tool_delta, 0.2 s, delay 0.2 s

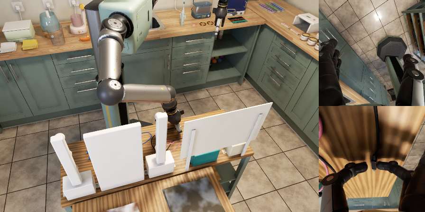R 110 981 839, 25 96 8, -30 0 95, 15, tips 0 -17 129, 23 101 131, 0 16 131, -23 100 132. L 399 719 1489, 0 100 0, -30 0 -95, 126, tips 0 76 145, 23 -74 147, 0 -74 147, -23 -74 147. Base. Camera 994, 1 70 72, 100 -1 0

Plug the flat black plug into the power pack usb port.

R500492498500500500501t500499500i500503498m500500500r500504496 L500500500500500500500 B500500500
